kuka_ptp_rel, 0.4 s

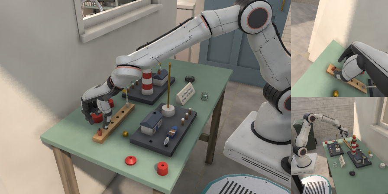R joints -46 27 90 -46 38 47, 592 478 83, 3 1 -100, 96 26 3, 24, tips 21 35 177, 21 98 178, 9 62 105, -14 57 94, -30 56 85. Torso joints 410. Base. Camera -68 939 666, 57 -64 -51, -76 -65 -2

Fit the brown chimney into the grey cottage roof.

PTP_REL {A1 0.02, A2 0.10, A3 0.06, A4 -0.12, A5 -0.15, A6 0.22}
GRIP(23.7)
